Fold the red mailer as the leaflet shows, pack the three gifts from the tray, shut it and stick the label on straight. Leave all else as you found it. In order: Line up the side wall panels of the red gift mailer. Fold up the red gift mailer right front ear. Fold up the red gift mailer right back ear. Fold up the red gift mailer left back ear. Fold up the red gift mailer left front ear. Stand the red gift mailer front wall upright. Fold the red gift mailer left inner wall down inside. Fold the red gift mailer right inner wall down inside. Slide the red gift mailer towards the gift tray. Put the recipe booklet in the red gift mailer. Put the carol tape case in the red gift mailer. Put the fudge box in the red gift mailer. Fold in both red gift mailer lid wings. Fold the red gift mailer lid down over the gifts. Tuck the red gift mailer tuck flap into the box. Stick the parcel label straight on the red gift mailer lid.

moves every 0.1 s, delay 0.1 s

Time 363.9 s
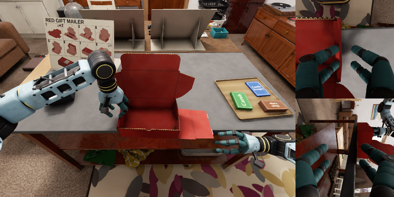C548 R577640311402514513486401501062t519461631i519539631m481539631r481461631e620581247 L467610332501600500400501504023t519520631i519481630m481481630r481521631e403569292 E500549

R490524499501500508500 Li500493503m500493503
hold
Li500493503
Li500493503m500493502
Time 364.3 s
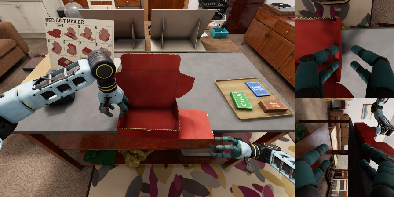C548 R575647310401503513497400500062t519461631i519539631m481539631r481461631e611595249 L467610332502600500400501504024t519520631i519480631m481480631r481521631e403569292 E500549

hold
Li500492503m500493502
R499501501
R499501502 Lm500492502
hold
Li500492502
hold
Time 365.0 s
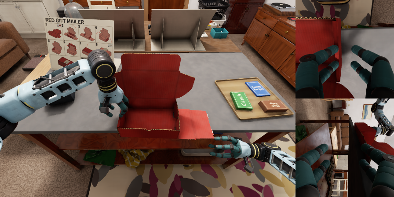C548 R575647310401504513496400500062t519461631i519539631m481539631r481461631e611595250 L467610332502600500400502504024t519520631i519480631m481480631r481521631e403569292 E500549

Li500492502
Li500492502
R499502501
R491503501 Li500492502
R482503501e499504492
R477500500e499504487
R478495500e501503484
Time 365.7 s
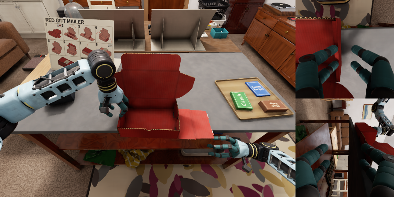C548 R572648311401504513496400500062t519461631i519539631m481539631r481461631e611596249 L467610332501600500400501504025t519520631i519479631m481479631r481521631e403569292 E500549

R484479501500500499500e508495479
R490463501500500498500e514487473 Li500492503
R492448500499500493500e521475468
R490441500498500488500e523467468
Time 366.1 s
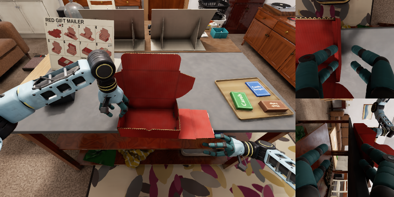C548 R566642311401505513495400501062t519461631i519539631m481539631r481461631e612596242 L467610332502600500400502504025t519520631i519479631m481479631r481521631e403569292 E500549

R481439500498500483500m500501500e522463472
R473440501498499481500e522457482
R462446501498497482500e520456499
R453454502498494485500m500503500e518457516
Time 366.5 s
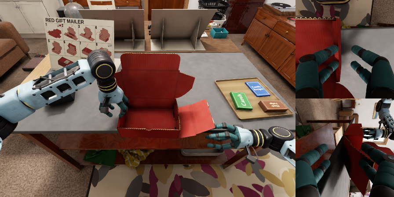C548 R561622311404524513477403503062t519461631i519539631m481537631r481461631e620584233 L467610332501600500400501504025t519520631i519480631m481479631r481521631e403569292 E500549

R446466503499493489500e510473528
R442476504500493491500m500504500e501495532
R445487504500495490500 Li500491502
R450495503499497487500
